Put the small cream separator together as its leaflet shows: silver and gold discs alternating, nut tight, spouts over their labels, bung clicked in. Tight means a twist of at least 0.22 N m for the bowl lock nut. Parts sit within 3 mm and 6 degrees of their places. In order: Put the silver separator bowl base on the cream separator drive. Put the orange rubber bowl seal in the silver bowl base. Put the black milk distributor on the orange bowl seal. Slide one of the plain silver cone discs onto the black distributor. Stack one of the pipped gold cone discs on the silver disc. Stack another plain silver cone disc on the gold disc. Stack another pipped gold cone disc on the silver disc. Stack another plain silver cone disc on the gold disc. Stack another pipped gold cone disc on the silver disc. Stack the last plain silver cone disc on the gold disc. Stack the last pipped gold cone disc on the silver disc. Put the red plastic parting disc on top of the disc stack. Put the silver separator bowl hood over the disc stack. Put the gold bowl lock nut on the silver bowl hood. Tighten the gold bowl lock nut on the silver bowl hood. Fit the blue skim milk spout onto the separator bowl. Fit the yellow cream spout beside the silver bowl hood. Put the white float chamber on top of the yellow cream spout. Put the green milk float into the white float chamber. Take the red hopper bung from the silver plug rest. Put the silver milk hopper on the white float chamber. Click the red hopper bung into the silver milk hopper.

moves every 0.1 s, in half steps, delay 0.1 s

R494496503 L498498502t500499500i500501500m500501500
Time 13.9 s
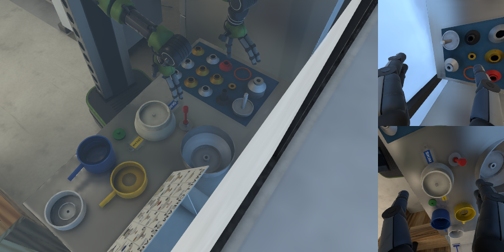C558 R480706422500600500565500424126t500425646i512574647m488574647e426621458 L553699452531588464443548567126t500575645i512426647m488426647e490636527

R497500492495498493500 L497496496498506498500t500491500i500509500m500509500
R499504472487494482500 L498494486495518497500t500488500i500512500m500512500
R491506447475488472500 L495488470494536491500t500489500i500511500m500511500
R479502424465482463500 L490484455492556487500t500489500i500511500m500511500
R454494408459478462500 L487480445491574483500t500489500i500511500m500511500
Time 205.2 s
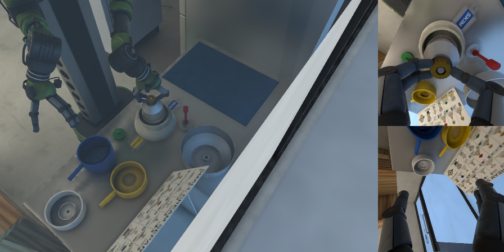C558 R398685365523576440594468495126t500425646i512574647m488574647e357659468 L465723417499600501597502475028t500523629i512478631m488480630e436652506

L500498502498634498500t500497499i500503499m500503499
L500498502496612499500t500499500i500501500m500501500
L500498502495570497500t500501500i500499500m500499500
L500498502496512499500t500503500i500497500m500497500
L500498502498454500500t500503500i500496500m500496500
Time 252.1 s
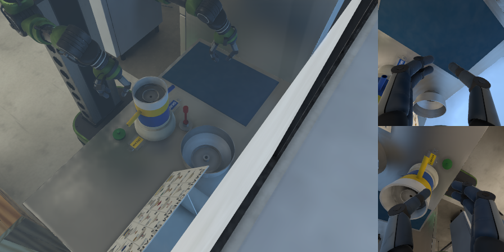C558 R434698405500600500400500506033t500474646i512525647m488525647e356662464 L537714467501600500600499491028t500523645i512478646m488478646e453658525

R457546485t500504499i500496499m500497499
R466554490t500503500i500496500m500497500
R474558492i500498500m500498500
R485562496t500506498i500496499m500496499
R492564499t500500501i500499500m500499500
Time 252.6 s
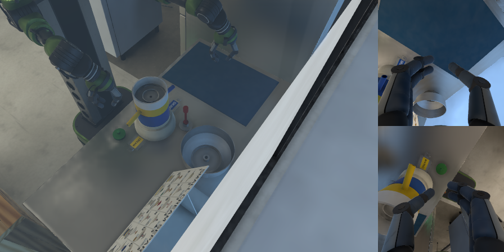C558 R428710402500600501400500506023t500480645i512520646m488520646e354661468 L537714467501600500600499491028t500523645i512478646m488478646e453658525

R498564500t500503499i500496499m500497499
R498564500t500500501i500498501m500499501
R498564500t500502499i500498500m500499500
R498564500t500506498i500496499m500496499
R498564502t500499500i500499500m500499500
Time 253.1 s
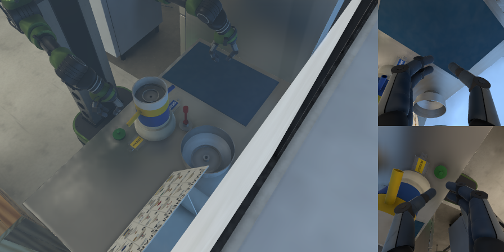C558 R427724402500600500400499506017t500483644i512517646m488518646e354661468 L537714467501600500600499491028t500523645i512478646m488478646e453658525

R500564502t500498501i500501500
R498562502500500498500i500502501m500501501
R498558502
R498552502
R500546500
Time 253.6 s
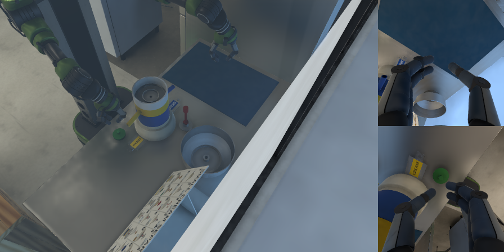C558 R427737402500600501400500506019t500481645i512518647m488518646e355662467 L537714467501600500600499491028t500523645i512478646m488478646e453658525

R498540500
R498534500
R498530502
R498524502
R498518502
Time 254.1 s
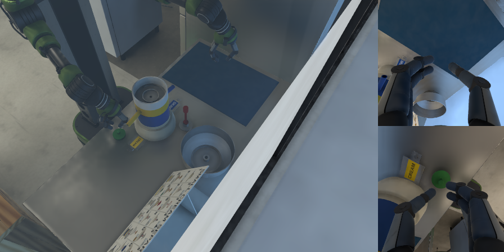C558 R428745402500600500400500506019t500481645i512518647m488518646e356662465 L537714467501600500600499491028t500523645i512478646m488478646e453658525

R498512500
R500506500
hold
hold
R498500502
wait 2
R498520502
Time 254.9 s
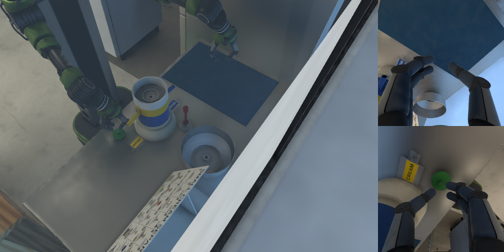C558 R428747402500600500400500506019t500481645i512518647m488518646e357662465 L537714467501600500600499491028t500523645i512478646m488478646e453658525

R498540500
R498554500
R500552500
R498534502
R498516502
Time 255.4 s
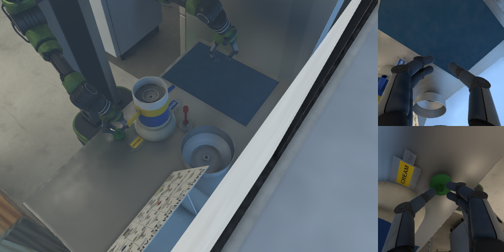C558 R428756402500600500400500507019t500481645i512518647m488518646e359663462 L537714467501600500600499491028t500523645i512478646m488478646e453658525

hold
Rt500504500i500495500m500496500
Rm500495500
Rt500505500i500495500
R500500500t500505500i500494500m500495500
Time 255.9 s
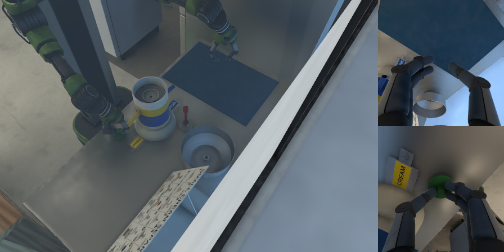C558 R427757402500600500400500506012t500485645i512514647m488514647e359663462 L537714467501600500600499491028t500523645i512478646m488478646e453658525

Rt500505500i500495500m500495500
Rt500505500i500494500m500495500
Rt500499500i500494500m500495500
Rt500502499i500498499m500499499
Rt500505497i500497498m500497498
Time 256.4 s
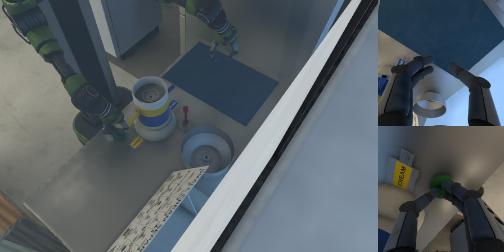C558 R428757402500600500400500506004t500487646i512509647m488510647e359663462 L537714467501600500600499491028t500523645i512478646m488478646e453658525

Rt500509497i500497498m500497498
Rt500508497
Rm500496499
Ri500496498
Rm500495498
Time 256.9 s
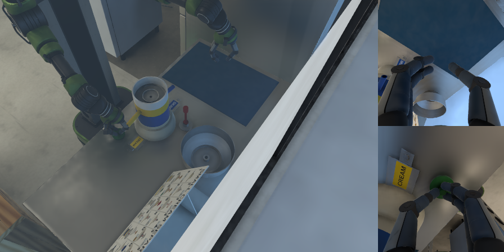C558 R428757402500600500400500506002t500490645i512509647m488510646e359663462 L537714467501600500600499491028t500523645i512478646m488478646e453658525

hold
hold
R498480500
R498458500
R498424500
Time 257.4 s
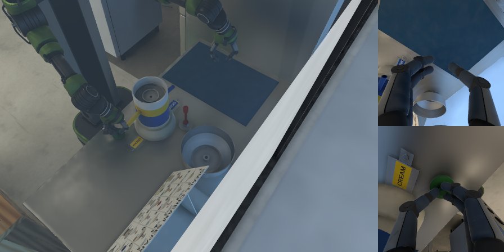C558 R428755402500600500400500506002t500490645i512508646m488510646e358663463 L537714467501600500600499491028t500523645i512478646m488478646e453658525

R498396502
R498376502
R498366502
R498364502
R500362502
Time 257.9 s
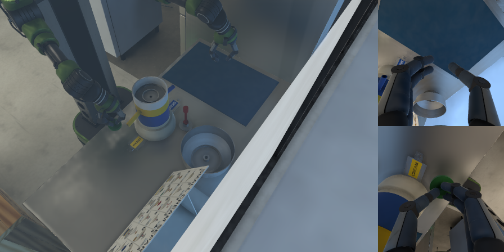C558 R427732402501600500400501506002t500490645i512508646m488510646e354661468 L537714467501600500600499491028t500523645i512478646m488478646e453658525

R511364506
R524368510
R546378519
R565390527
R588408538500502500500
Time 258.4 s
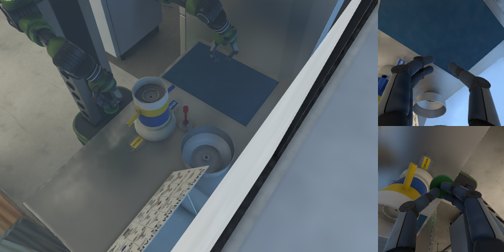C558 R433704404501600500400501506002t500490645i512508646m488510646e355662465 L537714467501600500600499491028t500523645i512478646m488478646e453658525

R603426544
R614450548
R618472549502502500500
R607502545
R588526538
